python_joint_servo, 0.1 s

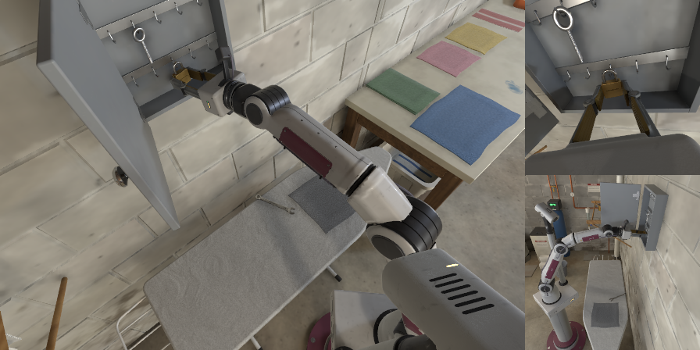R joints -52 22 57 14 21 166, 489 627 1455, 55 82 -17, 83 -55 0, 39. Camera -91 336 1892, 56 12 -82, 10 -99 -7
arm.servo_j([-0.899, 0.392, 1.001, 0.238, 0.359, 2.905])
arm.gripper.move(0.039)

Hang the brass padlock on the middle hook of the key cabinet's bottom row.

arm.servo_j([-0.899, 0.413, 0.991, 0.247, 0.333, 2.901])
arm.gripper.move(0.000)
